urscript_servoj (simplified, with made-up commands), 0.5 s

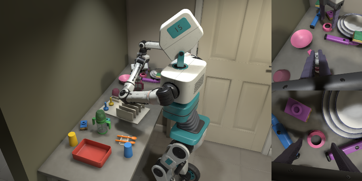R joints 92 40 -98 44 96 -86 -66, 601 -419 61, 0 0 -100, -94 33 0, 90. L joints 67 0 -62 94 44 -81 -150, 505 -176 170, 44 -52 -73, -76 -65 0, 11. Torso joints 352. Base. Camera -458 1311 1119, 47 -71 -53, -84 -54 -2
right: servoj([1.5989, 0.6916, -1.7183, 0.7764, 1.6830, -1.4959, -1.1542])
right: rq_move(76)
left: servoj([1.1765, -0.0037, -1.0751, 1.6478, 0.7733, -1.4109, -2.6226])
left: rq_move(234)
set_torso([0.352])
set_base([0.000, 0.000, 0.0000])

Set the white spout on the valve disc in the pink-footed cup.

left: servoj([1.1686, -0.0010, -1.0821, 1.6466, 0.7671, -1.4014, -2.6230])
left: rq_move(240)
set_base([0.000, 0.000, -0.0002])
